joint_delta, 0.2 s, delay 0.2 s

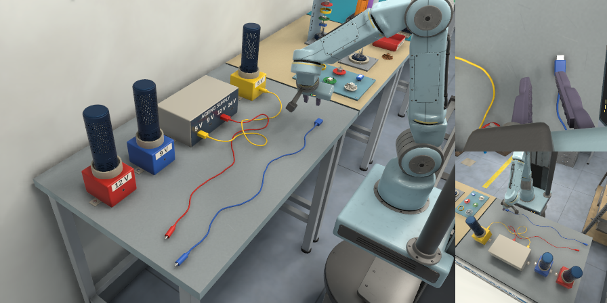R joints -24 9 -11 125 -52 63 98, 425 -7 85, 8 -48 -88, -98 -18 0, 29. Torso joints 320. Camera -22 1079 773, 45 -64 -63, -81 -59 3

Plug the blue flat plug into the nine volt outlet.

R485511501536518515604500
